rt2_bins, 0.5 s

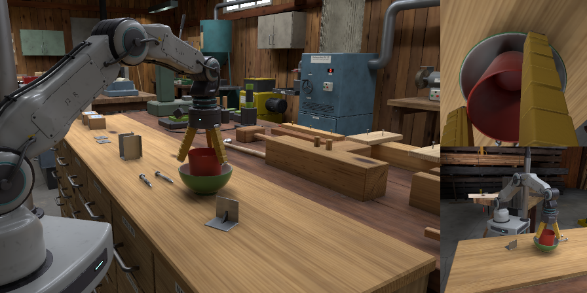R 272 484 91, 0 0 -100, 0 -100 0, 101. Camera 541 -433 366, -23 94 -24, 97 24 0

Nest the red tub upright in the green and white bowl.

0 127 125 168 128 128 128 0
